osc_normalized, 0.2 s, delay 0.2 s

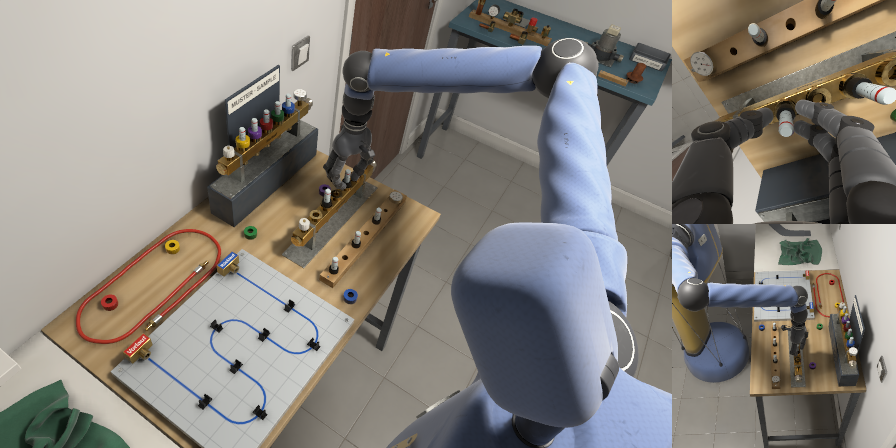R 783 -493 132, 0 0 -100, 18 98 0, 28, tips 0 -26 176, 15 24 178, -15 24 178. Camera 85 301 1118, 45 -49 -75, -67 -74 9

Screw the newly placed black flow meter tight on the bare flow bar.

[0.003, -0.001, 0.000, 0.002, -0.001, 0.013, 0.63, 0.000, 0.000, 0.000, 0.000, 0.000, 0.000, 0.000, 0.000, 0.000]
